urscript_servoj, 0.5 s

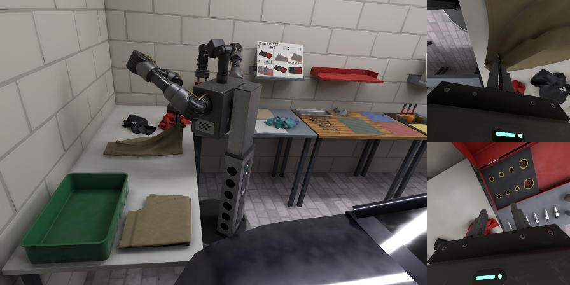R joints 145 54 -141 102 -84 18 11, 472 -518 1082, 7 -16 -99, -91 -42 0, 50. L joints 118 6 -105 139 -57 1 151, 326 40 974, 6 -16 -99, 95 32 0, 5. Torso joints 705. Base. Camera -553 1273 1626, 39 -80 -46, -88 -47 7
servoj([2.5292, 0.9387, -2.4637, 1.7739, -1.4595, 0.3169, 0.1853]) # right
rq_move(138) # right
servoj([2.0589, 0.1021, -1.8368, 2.4345, -0.9889, 0.0108, 2.6441]) # left
rq_move(244) # left
set_torso([0.705])
set_base([0.000, 0.000, 0.0000])

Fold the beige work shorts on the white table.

servoj([2.5214, 0.9298, -2.4593, 1.7671, -1.4545, 0.3202, 0.1800]) # right
servoj([2.0608, 0.1052, -1.8365, 2.4405, -0.9896, 0.0099, 2.6554]) # left
set_base([0.000, 0.000, 0.0001])
